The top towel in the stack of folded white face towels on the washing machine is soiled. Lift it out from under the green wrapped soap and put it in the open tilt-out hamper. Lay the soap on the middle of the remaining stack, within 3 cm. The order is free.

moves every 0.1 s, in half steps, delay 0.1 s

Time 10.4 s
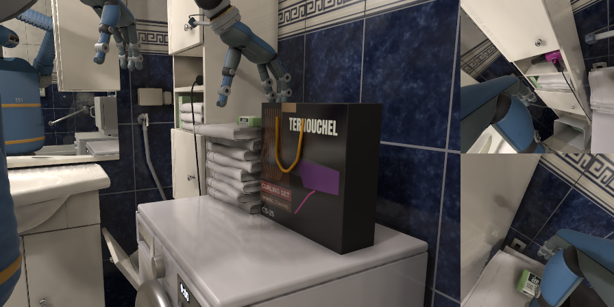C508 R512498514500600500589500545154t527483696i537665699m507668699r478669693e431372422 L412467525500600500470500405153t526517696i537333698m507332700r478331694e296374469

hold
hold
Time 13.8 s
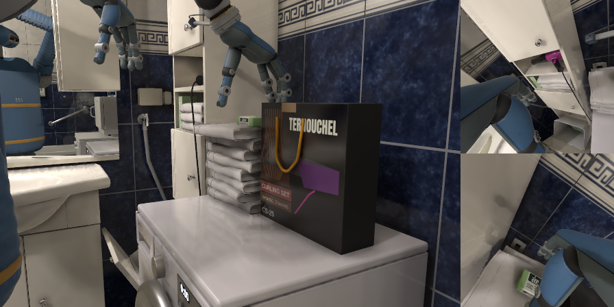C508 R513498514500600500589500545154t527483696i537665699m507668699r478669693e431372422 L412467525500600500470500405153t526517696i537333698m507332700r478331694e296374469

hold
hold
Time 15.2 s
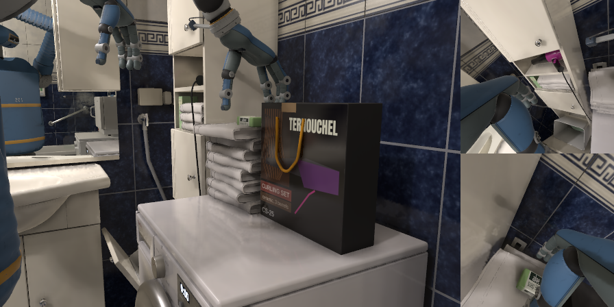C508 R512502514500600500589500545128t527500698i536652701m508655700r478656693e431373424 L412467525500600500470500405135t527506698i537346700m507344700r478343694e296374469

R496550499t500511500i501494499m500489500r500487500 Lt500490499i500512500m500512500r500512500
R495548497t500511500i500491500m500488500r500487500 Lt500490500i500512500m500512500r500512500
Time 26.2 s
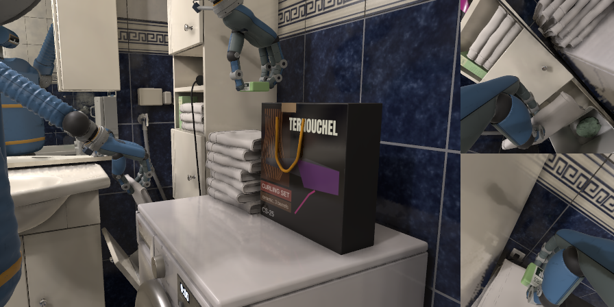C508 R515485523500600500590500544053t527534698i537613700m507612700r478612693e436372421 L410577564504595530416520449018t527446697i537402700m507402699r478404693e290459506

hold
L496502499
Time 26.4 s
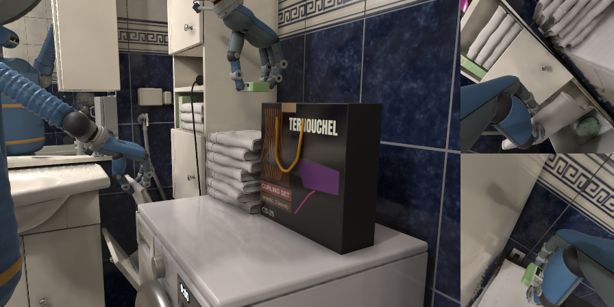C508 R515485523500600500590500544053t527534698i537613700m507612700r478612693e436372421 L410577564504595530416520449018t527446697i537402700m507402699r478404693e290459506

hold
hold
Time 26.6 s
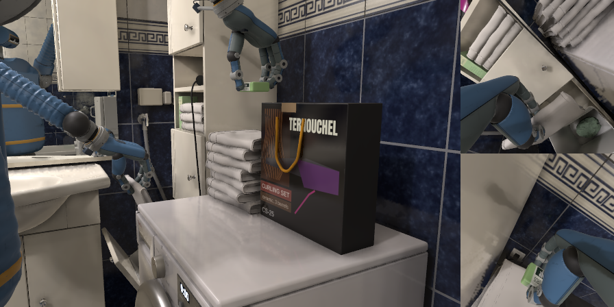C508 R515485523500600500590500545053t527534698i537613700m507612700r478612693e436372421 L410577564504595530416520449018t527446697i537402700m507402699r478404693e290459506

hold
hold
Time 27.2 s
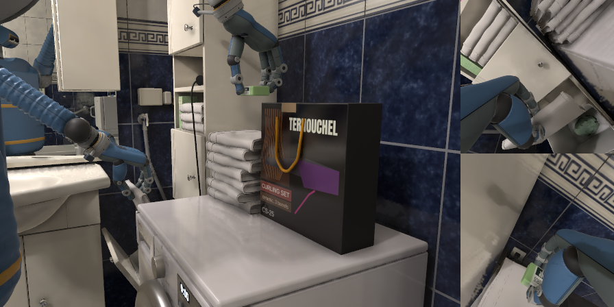C508 R515490523500600500589500545053t527534698i537613700m507612700r478612693e436373422 L410585564504596529416519449018t527446697i537402700m507402699r478404693e292463506

R499586497 L513640506e537632477
R498584496 L514640505e542634470
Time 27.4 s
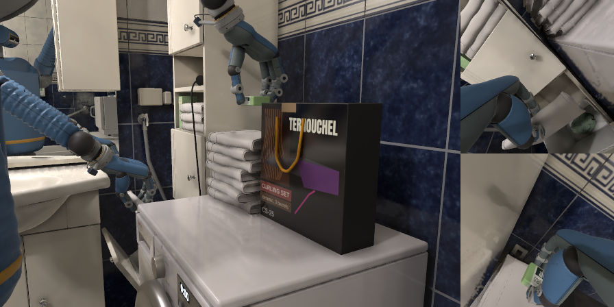C508 R515499524500600500589500545053t527534698i537613700m507612700r478612693e436376427 L412600566504596529416518449018t527446697i537402700m507402699r478404693e297476505

R499580494 L513636506e542632463
R499576497 L517632507
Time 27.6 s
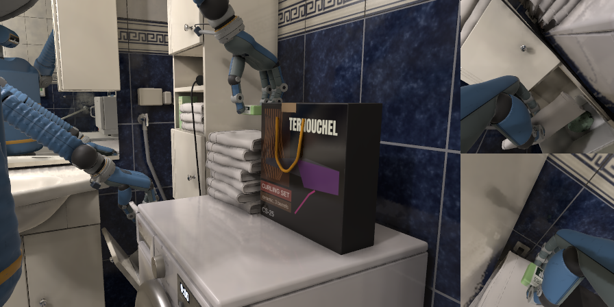C508 R515504523500600500589500545053t527534698i537613700m507612700r478612693e435378428 L413608566503596529416518449018t527446697i537402700m507402699r478404693e299481504

R498562499 L520628509
R497550498 L522624507
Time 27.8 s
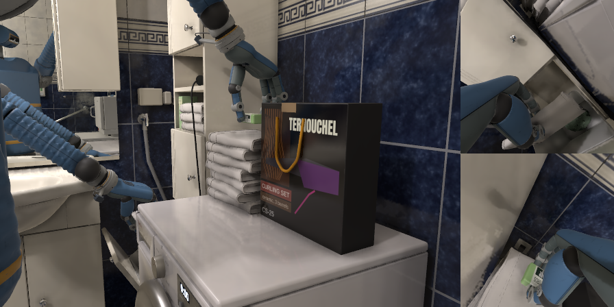C508 R516510523500600500589500545053t527534698i537613700m507612700r478612693e435381431 L414619567504596528416518449018t527446697i537402700m507403699r478404693e303491501

R497538498 L520608506
R498532496 L514592505
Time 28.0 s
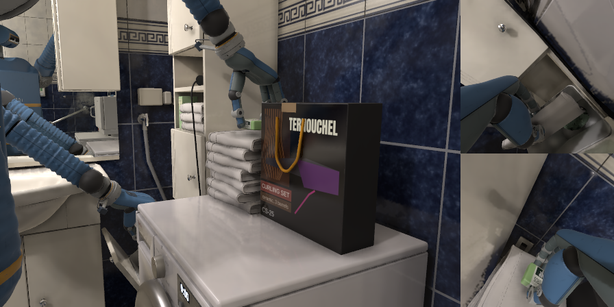C508 R516514523500600500589500545053t527534698i537613700m507612700r478612693e435383434 L417629568504596528416518449018t527446697i537402700m507402699r478404693e309499497

R497522498t500512498i500494499r500498500 L509578504t498482494i499516494m501508497
L506568502
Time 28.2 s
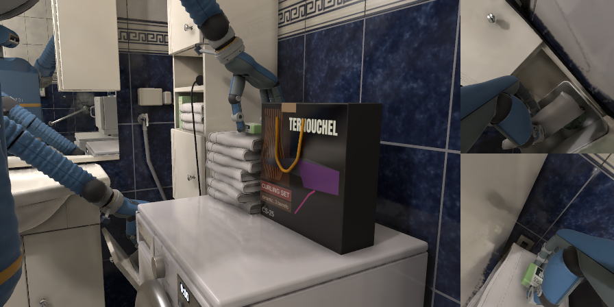C508 R516517523500600500589500545053t527534698i537613700m507612700r478612693e434385435 L418636569504596528416518449018t527446697i537402700m507403699r478404693e314506493

L503548499
L501526498
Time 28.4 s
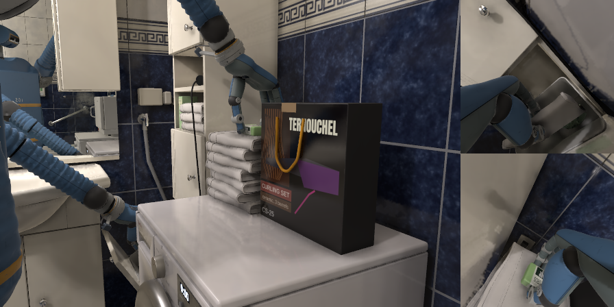C508 R516518523500600500590500545053t527534698i537613700m507612700r478612694e434386436 L419643569504596529416519450018t526447697i537403699m507403699r478404693e320514487

hold
hold
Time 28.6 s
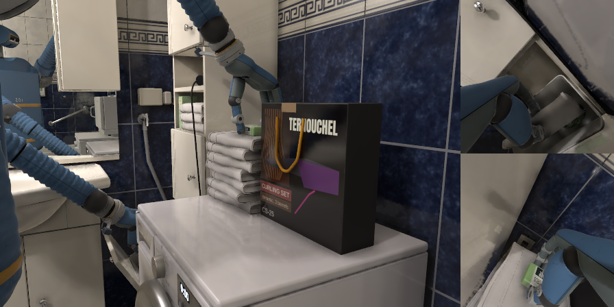C508 R516518523500600500590500545053t527534698i537613700m507612700r478612694e434386436 L418644569504596529416519449018t526447697i537403699m507403699r478404693e320515486

hold
hold
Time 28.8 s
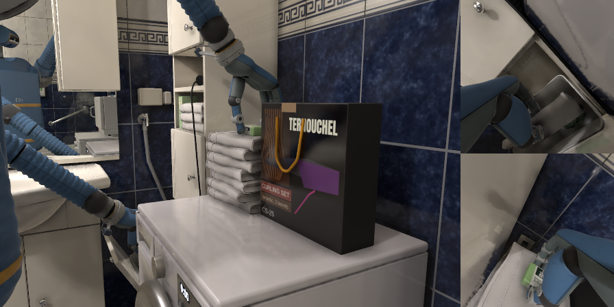C508 R515518523500600500590500545053t527534698i537613700m507612700r478612694e434386436 L419644569504595530416520449018t526447697i537403699m507403699r478404693e320516485

Rt500506499i500497499m500497499 L498500499t499491498i500507498m500504499r500502499
Rt499500500i500499500m500499500r500501500 Lt500499500i500501500m500501500r500501500
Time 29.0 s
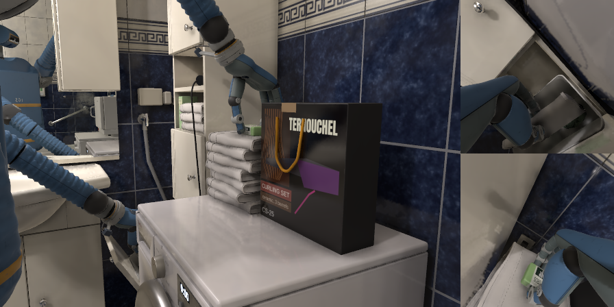C508 R515518523500600500590500545053t527534698i537613700m507612700r478612694e434386436 L419644569504595530416520449018t526447697i537403699m507403699r478404693e320517485

Rt500499500i500502500m500502500r500502500 Lt500501500i500499500m500499500r500498500
Rt500498500i500503500m500503500r500503500 Lt500502500i500498500m500497500r500497500
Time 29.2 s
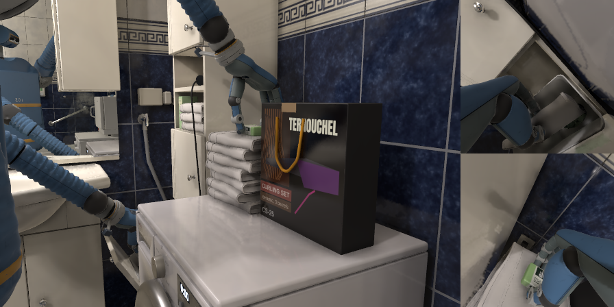C508 R516518523500600500590500545055t527532698i537613700m507613700r478612694e434386436 L419644569504595530416520449021t526449697i537402700m507402700r478404694e320517485

Rt500497500i500504500m500504500r500504500 Lt500502499i500497499m500496499r500496500
Rt500492500i500508500m500509500r500511500 Lt500508500i500491500m500491500r500490500
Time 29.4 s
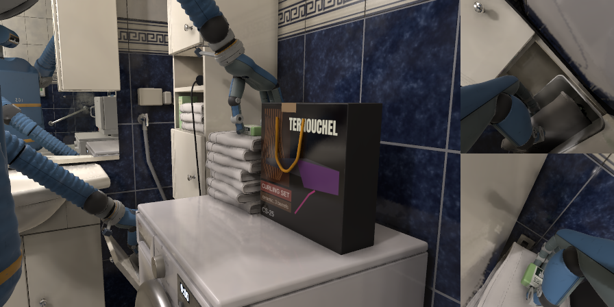C508 R516518523500600500590500545059t527530698i537616700m507615700r478615694e434386436 L419644569504595530416520449025t526451697i537400699m507399699r478401694e320517485

Rt500485500i500515500m500517500r500517500 Lt500519500i500484500m500484500r500481500
Rt500487500i500516500m500517500r500517500 Lt500516501r500486500
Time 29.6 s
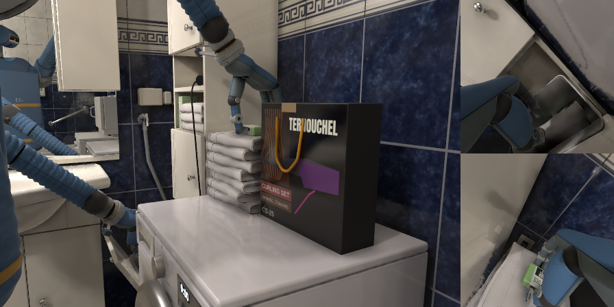C508 R516518523500600500590500545069t527526698i537621700m507621700r478621694e434386436 L419644569504595530416520449035t526455697i537395699m507394699r478395694e320517485

Rt500492500 Lt500508501i500492500r500492500
Lr500498500
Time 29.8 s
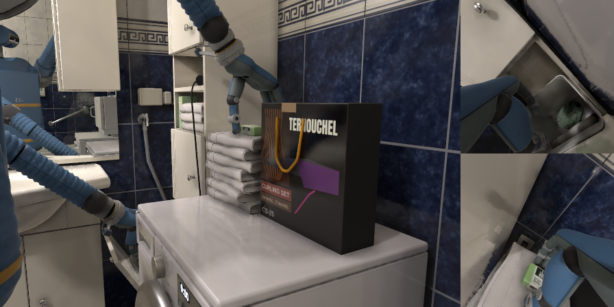C508 R516518523500600500590500545092t527516698i537634700m507634700r478634694e434386436 L419644569504595530416520449058t526468698i537384699m507384699r478384694e320517485

hold
hold
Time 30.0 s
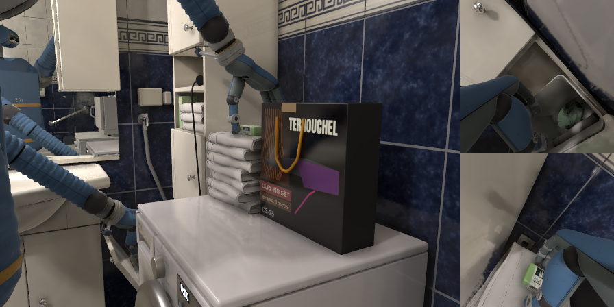C508 R516518523500600500590500545094t527515698i537634700m507635700r478635694e434386436 L419644569504595530416520449058t526467698i537384699m507384699r478383694e320517485

hold
hold
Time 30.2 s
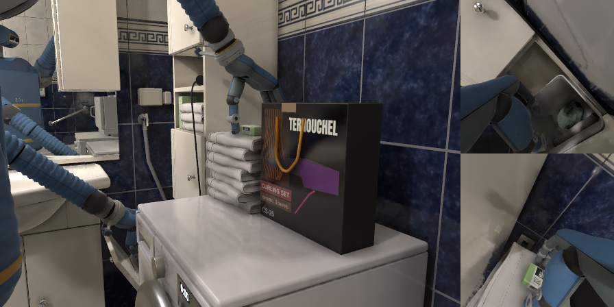C508 R516518523500600500590500545094t527515698i537634700m507635700r478635694e434386436 L419644569504595530416520449058t526467698i537384699m507384699r478383694e320517485

R495486497 L495482497
R492462494 L492448494e461454539
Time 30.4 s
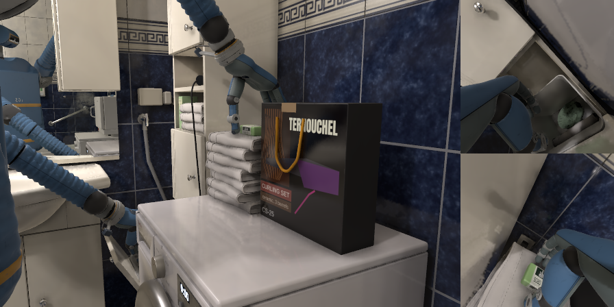C508 R515518523500600500590500545094t527515698i537634700m507635700r478635694e434386436 L419643569504595530416520449058t526467698i537384699m507384699r478383694e319516485

R486436493 L485414490e439424560
R479416488 L481388485e431398569
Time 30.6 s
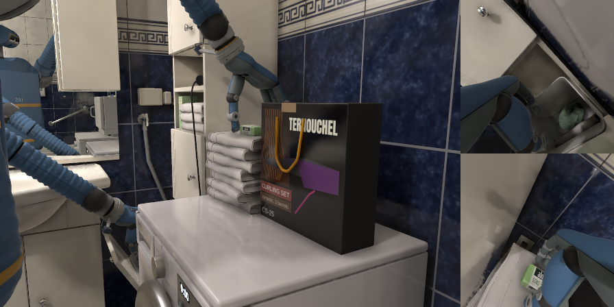C508 R515514523500600500590500544094t527515698i537635700m507635700r478635694e433383433 L418637569505595531416521449058t526467698i537384699m507384699r478383694e313512490

R475406480 L477376480e435382567
R466404465 L477370477e444374561
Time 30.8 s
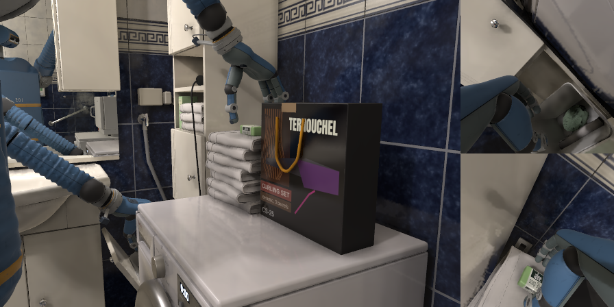C508 R514508522500600500590500544094t527515698i537635700m507635700r478635694e433381432 L417629568505595532417522449058t526467698i537384699m507384699r478383694e310508493

R456406451 L477368477e454370553
R447412435 L476368474e461368546
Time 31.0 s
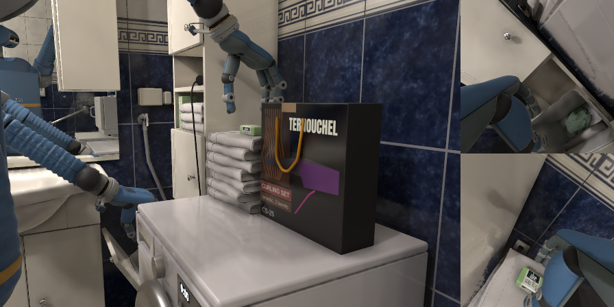C508 R511500519500600501590499544094t527515698i537635700m507635700r478635694e431376427 L416618567505594532417522449058t526467698i537383699m507384699r478383694e303499498

R443418425 L476366474e464368538
R438422417 L476366474e467366531
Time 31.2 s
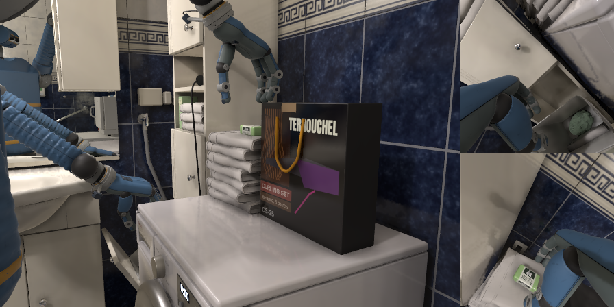C508 R507493514501600501590499544094t527515698i537635700m507635700r478635694e427371421 L414607565506594532417522449058t526467698i537383699m507384699r478383694e298490501

R438424414 L478372475e476376525
R438426414 L482408483
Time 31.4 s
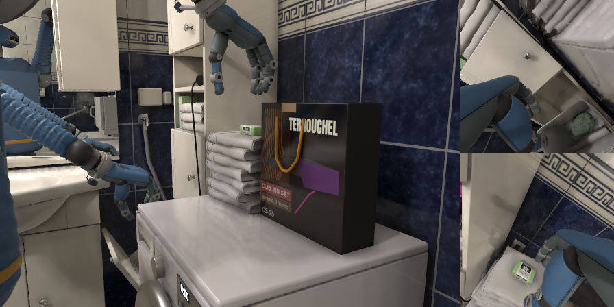C508 R502486508501600502590498545094t527515698i537635700m507635700r478635694e422365413 L413596563506595532417522449058t526467698i537383699m507384699r478383694e294481504

R440430418 L490450490
R456450441
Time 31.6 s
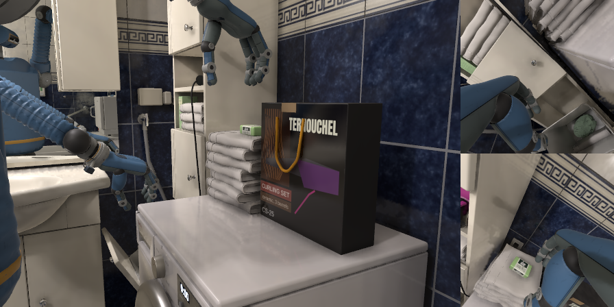C508 R498480501501600502590498544094t527515698i537635700m507635700r478635694e417361405 L411588561505595532417522449058t526467698i537383699m507384699r478383694e291472505

hold
R489492488
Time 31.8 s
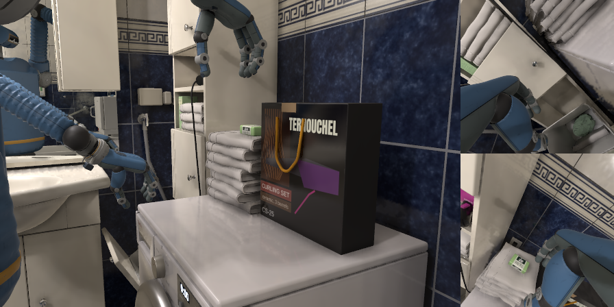C508 R494476496501600502590498544094t527515698i537635700m507635700r478635694e413358398 L411587561505595531416521449058t526467698i537383699m507384699r478383694e291469506

hold
L497500498
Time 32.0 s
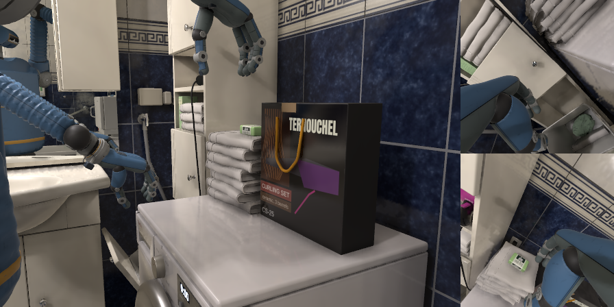C508 R494475495501600501590499544094t527515698i537635700m507635700r478635694e413357397 L411587561505595530416520449058t526467698i537383699m507384699r478383694e291469506

hold
hold
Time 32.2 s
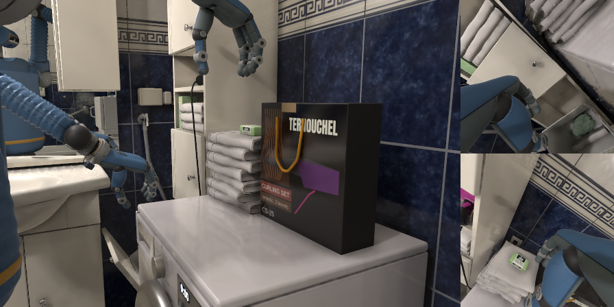C508 R494475495500600500590500545094t527515698i537635700m507635700r478635694e414357396 L411587561504595530416520449058t526467698i537383699m507384699r478383694e292468506

hold
hold
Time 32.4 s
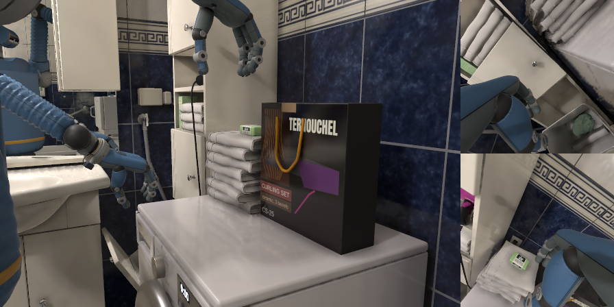C508 R494475495500600500590500544094t527515698i537635700m507635700r478635694e414357396 L411587561505595530416520449058t526467698i537383699m507384699r478383694e291468506

L497500498
hold
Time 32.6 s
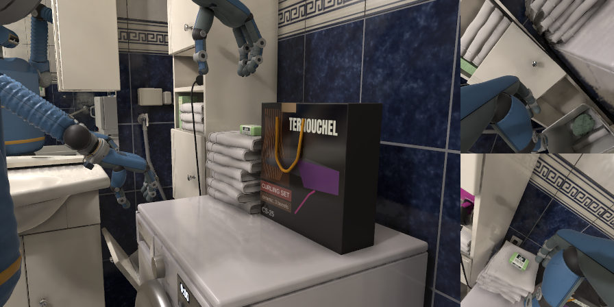C508 R494475495500600500590500545094t527515698i537635700m507635700r478635694e414357396 L411587561504595530416520449058t526467698i537383699m507384699r478383694e291468506

hold
L498500499
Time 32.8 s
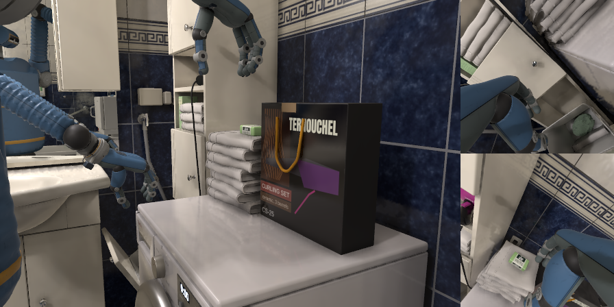C508 R494475495500600500590500545094t527515698i537635700m507635700r478635694e414357396 L411587561504595530416520449058t526467698i537383699m507384699r478383694e291468506

R497500498
hold
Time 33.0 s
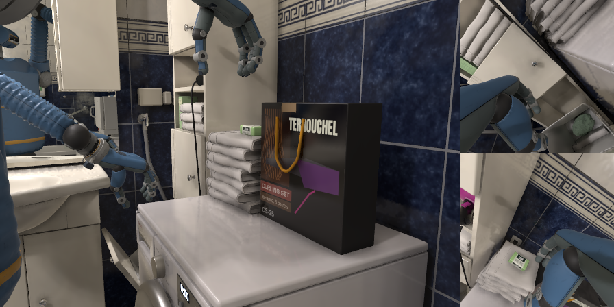C508 R494475495500600500590500545094t527515698i537635700m507635700r478635694e414357396 L411587561504595530416520449058t526467698i537383699m507384699r478383694e291468506

hold
hold
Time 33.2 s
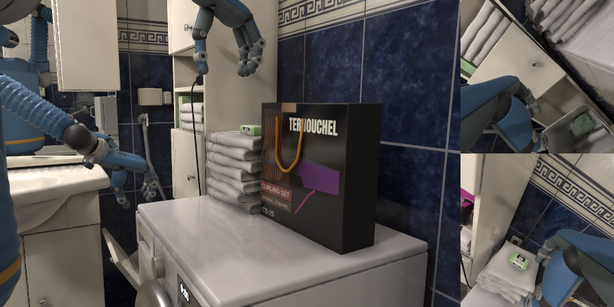C508 R494475495500600500590500545094t527515698i537635700m507635700r478635694e414357396 L411587561504595530416520449058t526467698i537383699m507384699r478383694e291468506

hold
hold
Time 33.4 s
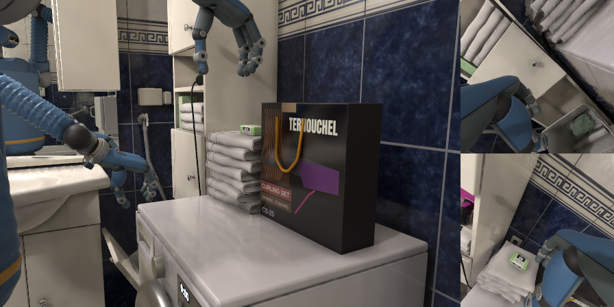C508 R494475495500600500590500545094t527515698i537635700m507635700r478635694e414357396 L411587561504595530416520449058t526467698i537383699m507384699r478383694e291468506

hold
hold
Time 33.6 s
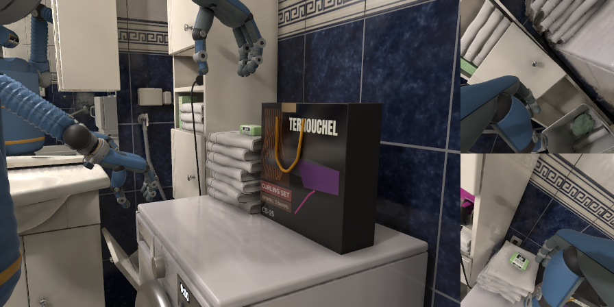C508 R494475495500600500590500545094t527515698i537635700m507635700r478635694e414357396 L411587561504595530416520449058t526467698i537383699m507384699r478383694e291468506

hold
hold
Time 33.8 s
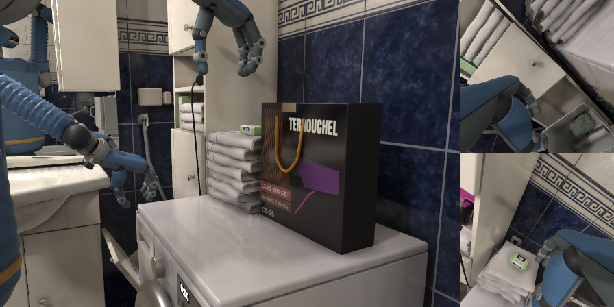C508 R494475495500600500590500545094t527515698i537635700m507635700r478635694e414357396 L411587561504595530416520449058t526467698i537383699m507384699r478383694e291468506

hold
hold
